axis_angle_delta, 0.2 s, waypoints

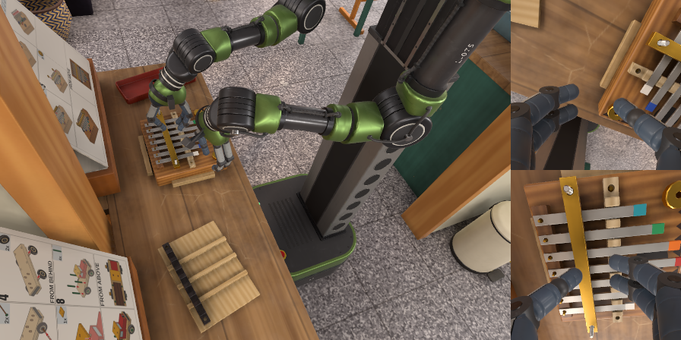R 518 -99 99, 0 0 -100, -100 0 0, 27, tips 0 -23 145, 12 22 147, -12 21 147. L 449 54 118, 0 0 -100, 34 -94 0, 35, tips 0 27 146, 12 -25 147, -12 -26 146. Base. Camera 618 556 808, -30 -51 -81, -92 36 12

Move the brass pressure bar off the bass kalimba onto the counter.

right position: 1.9 1.4 0.5; rotation: 0.55 -0.83 0.06 0.2; gripper: 2.8; thumb: 0.0 -0.1 0.0; index: 0.0 0.0 0.0; middle: 0.0 0.0 0.0
left position: 2.2 4.0 0.5; rotation: 0.00 0.01 -1.00 12.0; gripper: 3.6; thumb: 0.0 0.0 0.0; index: 0.0 0.0 0.0; middle: 0.0 0.0 0.0
base: 0.0 0.0 0.0
